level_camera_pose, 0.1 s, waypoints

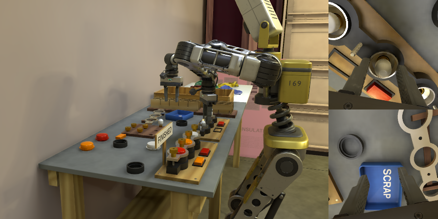R 39 296 1536, 0 100 0, -95 0 32, 47. L 210 359 1405, 0 100 0, -19 0 98, 44. Base. Camera 417, 0 22 97, 100 0 0
R510574634500600500405500532047 L553590601500600500481500598044 B500500500

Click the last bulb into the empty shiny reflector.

R502578612500600500405500532047 L551581599499600499480500598044
